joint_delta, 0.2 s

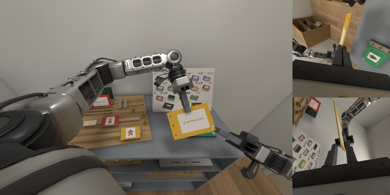R joints 71 31 -110 67 26 79 91, 448 -29 181, -22 93 31, -68 -37 63, 22. L joints 84 43 -78 89 127 -85 -8, 428 97 234, -34 -60 -73, 68 38 -63, 1. Torso joints 467. Base. Camera 109 53 504, 63 49 -60, 62 -79 0

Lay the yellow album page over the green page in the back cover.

R505490505525505465496500 L497502502501502502498499
